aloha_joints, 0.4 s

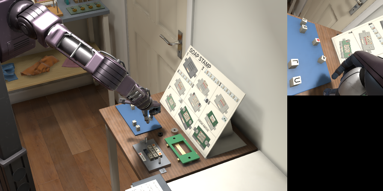R joints 14 72 -63 88 21 -11 47, 377 -385 76, 2 -6 -100, 97 25 0, 12, tips 13 22 105, 13 57 105, 5 37 62, -9 34 55, -18 33 50. Torso joints 914. Base. Camera -658 -1270 1140, 61 54 -57, 65 -76 -3
[0.245, 1.248, -1.097, 1.544, 0.369, -0.186, 0.825, 0.15, 0.013, 0.022, 0.105, 0.013, 0.057, 0.105, 0.005, 0.037, 0.062, -0.009, 0.034, 0.055, -0.018, 0.033, 0.050, 0.914, 0.000, 0.000, 0.000]

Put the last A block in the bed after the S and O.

[0.970, 1.124, -1.973, 1.373, 0.701, 0.068, 0.634, 0.14, 0.013, 0.022, 0.105, 0.012, 0.057, 0.106, 0.005, 0.036, 0.063, -0.009, 0.034, 0.056, -0.018, 0.033, 0.050, 0.914, 0.000, 0.000, 0.000]
